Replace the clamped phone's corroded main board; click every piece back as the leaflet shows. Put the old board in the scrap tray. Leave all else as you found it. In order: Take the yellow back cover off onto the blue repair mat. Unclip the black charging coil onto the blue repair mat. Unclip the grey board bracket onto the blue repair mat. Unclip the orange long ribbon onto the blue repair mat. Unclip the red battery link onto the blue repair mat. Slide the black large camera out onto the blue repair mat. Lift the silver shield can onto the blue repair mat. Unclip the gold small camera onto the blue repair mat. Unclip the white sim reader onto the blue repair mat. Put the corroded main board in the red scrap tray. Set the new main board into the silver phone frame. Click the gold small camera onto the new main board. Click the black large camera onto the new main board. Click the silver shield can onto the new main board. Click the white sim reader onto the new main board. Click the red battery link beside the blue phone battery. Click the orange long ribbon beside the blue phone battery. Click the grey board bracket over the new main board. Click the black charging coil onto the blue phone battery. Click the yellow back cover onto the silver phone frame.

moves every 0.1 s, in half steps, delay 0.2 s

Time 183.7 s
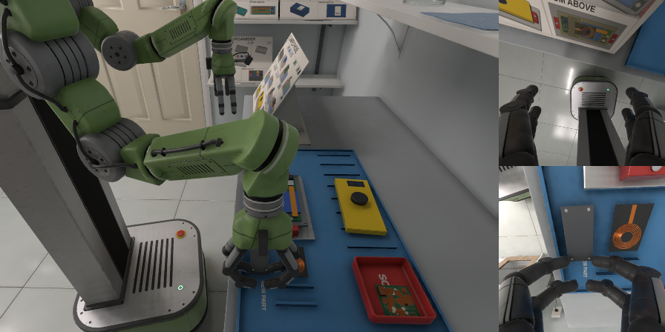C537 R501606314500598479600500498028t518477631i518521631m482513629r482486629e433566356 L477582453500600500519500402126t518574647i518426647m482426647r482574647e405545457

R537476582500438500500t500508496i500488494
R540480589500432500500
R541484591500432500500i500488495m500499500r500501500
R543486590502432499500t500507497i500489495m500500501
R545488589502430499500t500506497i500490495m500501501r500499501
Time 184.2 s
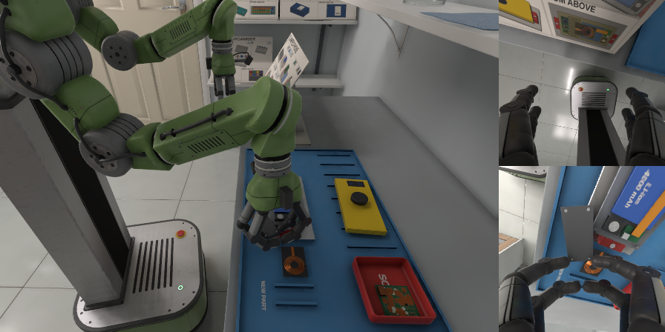C537 R510600331509598481590500544028t518477631i518521631m482508627r482491627e433565358 L477582453500600500519500402126t518574647i518426647m482426647r482574647e405545457

R545490589502430499500i500491496m500502501r500498501
R542492588502432499500t500504498i500492497m500503502r500497502
R541494587502434499500i500494497m500504502r500496502
R540498583502436499500t500503498
R535500572502444499500
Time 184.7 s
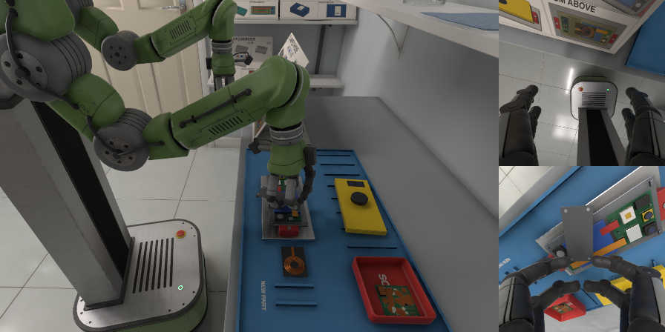C537 R520598352518598488554501584028t518477632i518521631m482509628r482490627e438563361 L477582453500600500519500402126t518574647i518426647m482426647r482574647e405545457

R527502556502456499500t500504498m500501500
R517506538502470499500t500506497i499492496m500498498r500502498
R510506522502482499500t500508496i499489495m500496497r500504497
R504504509t500509496i499488494m500494497r500506497
R501500502499498498500i499487494
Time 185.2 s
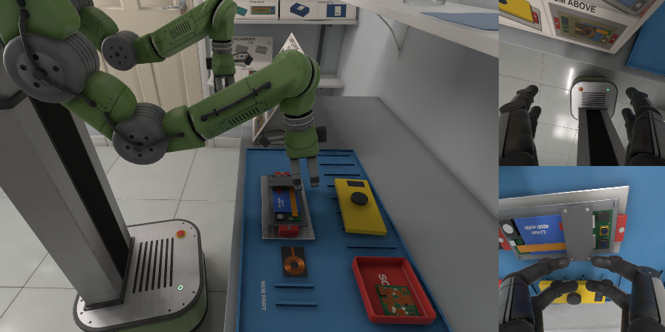C537 R530598371521598498507501600028t518476631i518521631m482512629r482487629e444562364 L477582453500600500519500402126t518574647i518426647m482426647r482574647e405545458

Ri499487494
Rt501508496i499488494
R497500499501500502500t501507497i499490496m500502502r500498502
R498504501501504508500t501506497i499492496m500504502r500496502
R498508501500508515500t500505498i499493497m500505502r500495502
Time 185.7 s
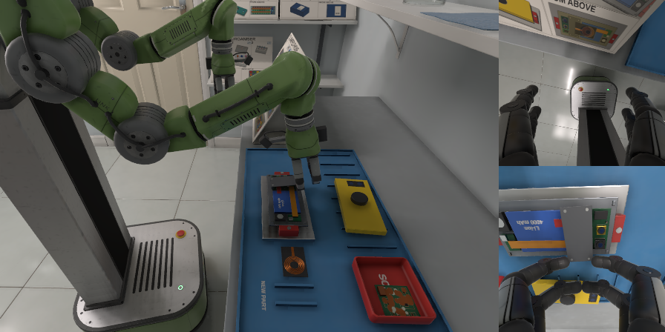C537 R530599373521598499503501600028t518477632i518521631m482507626r482492626e445562364 L477582453500600500519500402126t518574647i518426647m482426647r482574647e405545458

R498512501499506513500t500504498i499494498m500505502r500495502
R498512501i499495498
R498510501i499494498m500501501r500499501
R498504501t500506497i499492496m500498499r500502499
R498502501t500507497i499490496m500496498r500504498
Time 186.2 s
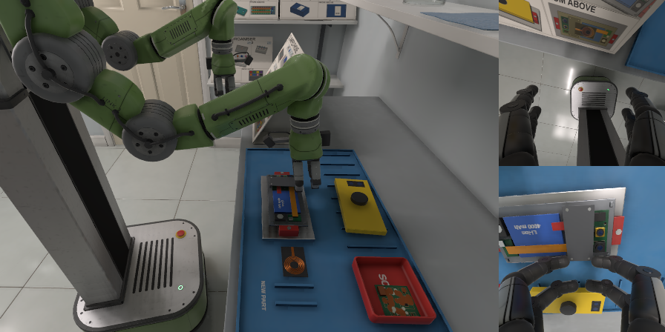C537 R530602373513599498507501600028t519477632i518521631m482512629r482487629e448561364 L477583453500600500519500402126t518574647i518426647m482426647r482574647e405545458

R498502501t500508496i499489494m500495497r500505497
Ri499488494
Ri499489494m500498499r500502499
Ri499489495
Rt499507497i499490496m500501501r500499501
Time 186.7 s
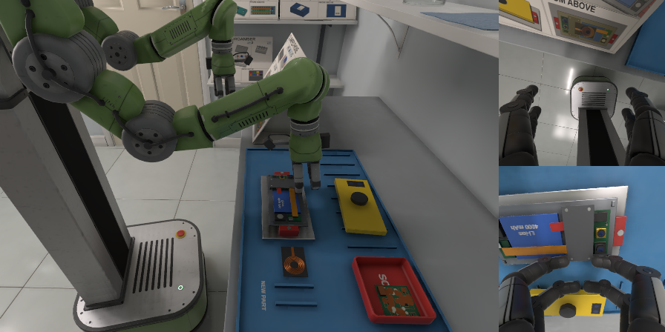C537 R530603373513599498506501600028t519476632i518521631m482508627r482491627e448561364 L477582453500600500519500402126t518574647i518426647m482426647r482574647e405545457

Rt500505498i499493497
Rt500502499i500497499m500501500
Rt500499500i500501500r500500499
Rt500498500i500502500m500501499r500499499
Rt500497500i500503500m500502500r500498500
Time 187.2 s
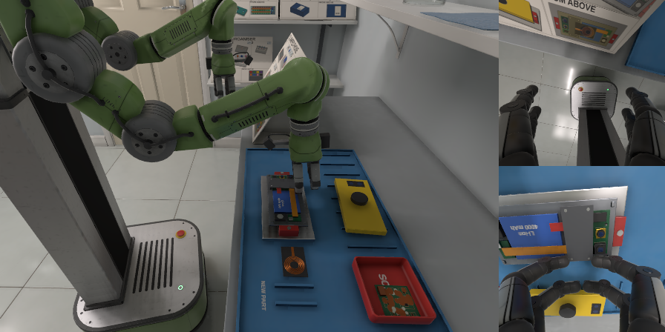C537 R530603373513599498506501600028t519476632i518520631m482509627r482491627e448561364 L477582453500600500519500402126t518574647i518426647m482426647r482574647e405545457

Rt500496500i500505500m500510502r500490502
Rt500495499i500508500m500516503r500485503
Rt500498499i500505499m500515503r500485503
Rt500500499i500502499m500511502
hold
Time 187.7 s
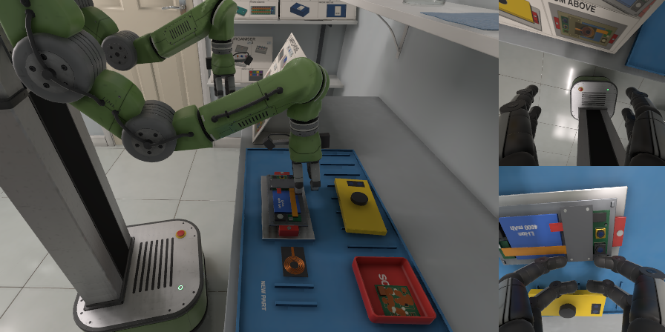C537 R530603373513599498506501600037t519472632i518525631m482516628r482483628e448561364 L477582453500600500519500402126t518574647i518426647m482426647r482574647e405545458

hold
R497492499r500499501
R497488499500504500500
R495488498501518502500
R489492496502534504500
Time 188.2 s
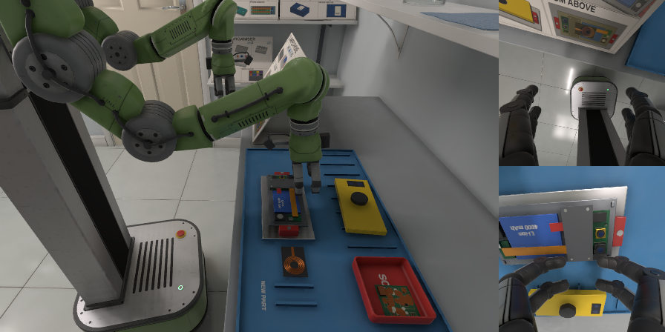C537 R530602373513599498506501600040t519472631i518528630m482527630r482473630e448561364 L477582453500600500519500402126t518574647i518426647m482426647r482574647e405545458

R482494495502556504500
R478496495502574505500
R474498492503588507500
R472500491505596506500
R471500489507600506500
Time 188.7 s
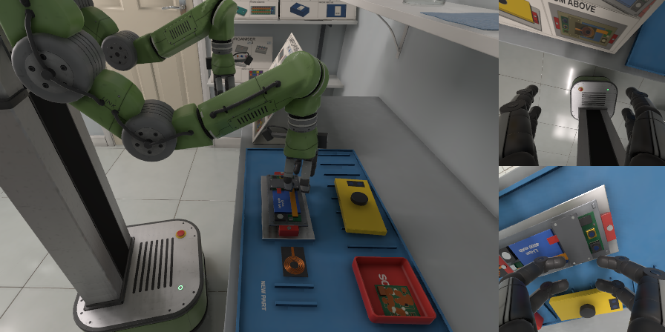C537 R527601372509599496542500591040t519472631i518528630m482527630r482473631e448561365 L477582453500600500519500402126t518574647i518426647m482426647r482574647e405545458

R471502489507600506500
R472502491506590504500
R477502493505576502500
R482504495505556502500
R487506495504540500500
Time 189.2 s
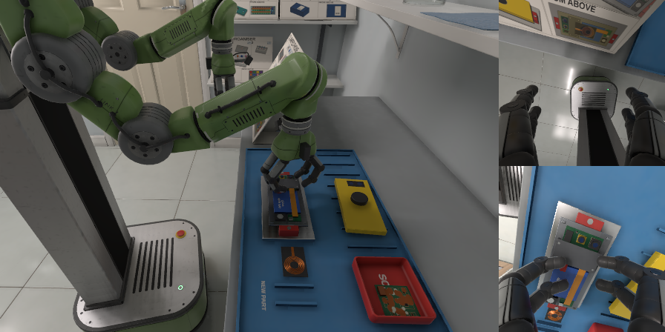C537 R520601370501600497596500528040t519472631i518528630m482527630r482473631e446562363 L477582453500600500519500402126t518574647i518426647m482426647r482574647e405545458

R492508497503522501500
R496510500
R498512501500500500500
R498514501
R498518501
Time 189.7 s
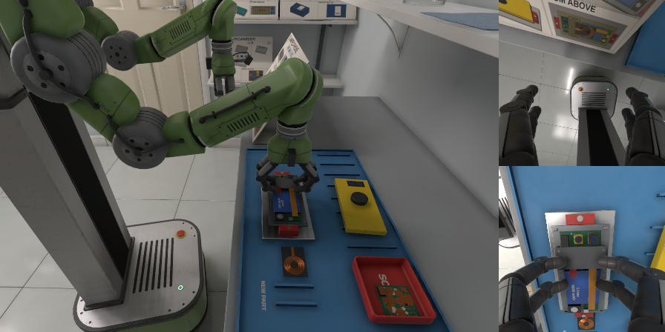C537 R517603369500600500600500497040t519472631i518528630m482527630r482473631e444564363 L477582453500600500519500402126t518574647i518426647m482426647r482574647e405545458

R497520499t499501501
R497520499i500501503
R497514499
R497504499t500501503r500499500
R497494499
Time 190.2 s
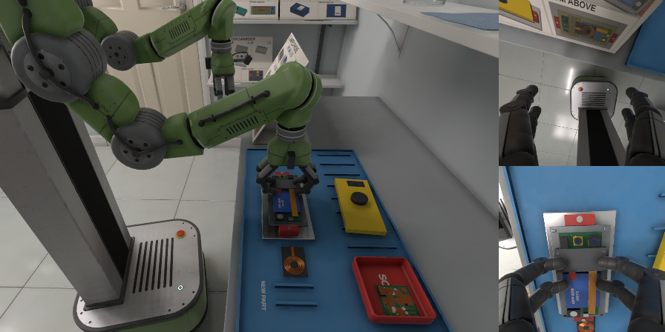C537 R517604369501600501600499497039t518472629i518527629m482527630r482473630e444564363 L477582453500600500519500402126t518574647i518426647m482426647r482574647e405545457

R497492499t500501503i500502503
hold
hold
Rt500500499i500501501
Rt500497499i500503501m500503501r500498500
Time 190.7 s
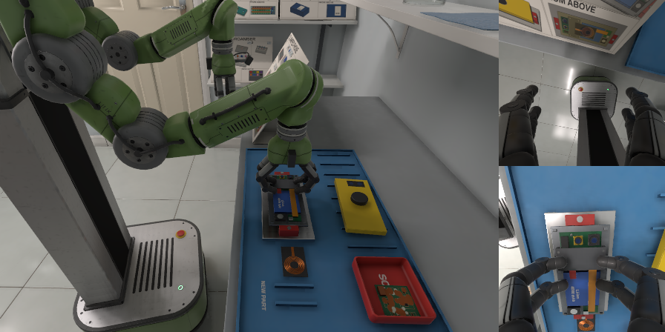C537 R517603369500600500600500497039t518473632i518528631m482527630r482472631e444564363 L477583453500600500519500402126t518574647i518426647m482426647r482574647e405545457

R500492500t500494499i500506501m500505501r500495501
R499486498i500507501m500505501
R498482486i500504499
R495484469i500500498
R497490449
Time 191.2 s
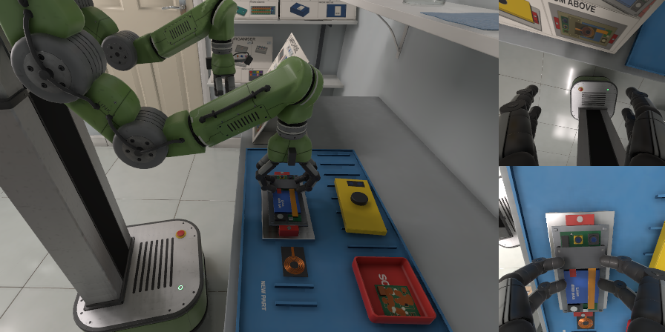C537 R518602369500600500600500497048t518468631i518533633m482531631r482469631e445564363 L477582453500600500519500402126t518574647i518426647m482426647r482574647e405545458

R497496431
R495504417
R494508410
R495510406
R495512406
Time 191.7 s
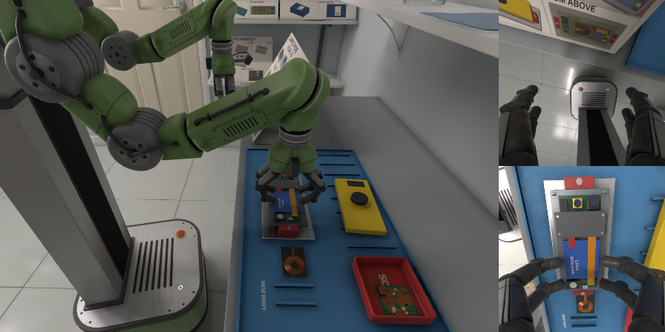C537 R517600357500600500600500497049t518467631i518533631m482532631r482468631e444563359 L477582453500600500519500402126t518574647i518426647m482426647r482574647e405545458

R495516408
R496518414
R496520429
R498520446
R498518466
